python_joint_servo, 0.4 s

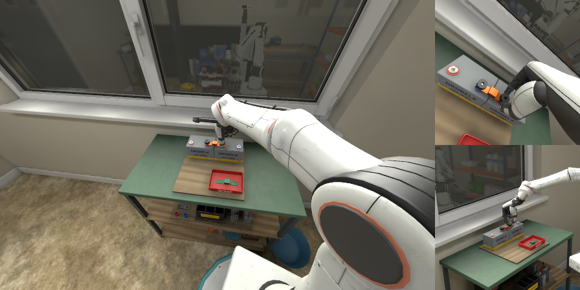R joints -43 9 101 -37 45 30, 539 399 140, 0 0 -100, 96 30 0, 10, tips 21 45 176, 22 89 178, 9 62 104, -13 57 93, -30 57 83. Torso joints 353. Camera 17 191 644, 66 30 -69, 41 -91 0
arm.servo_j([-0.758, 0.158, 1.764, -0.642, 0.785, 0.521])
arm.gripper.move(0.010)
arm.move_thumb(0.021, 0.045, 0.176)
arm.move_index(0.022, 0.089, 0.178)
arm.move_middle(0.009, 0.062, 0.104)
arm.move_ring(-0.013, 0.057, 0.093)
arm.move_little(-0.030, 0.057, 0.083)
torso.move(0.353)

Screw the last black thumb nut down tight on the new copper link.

arm.servo_j([-0.761, 0.159, 1.761, -0.640, 0.789, 0.521])
arm.gripper.move(0.015)
arm.move_thumb(0.014, 0.042, 0.176)
arm.move_index(0.030, 0.092, 0.178)
arm.move_ring(-0.013, 0.057, 0.092)
arm.move_little(-0.029, 0.057, 0.083)
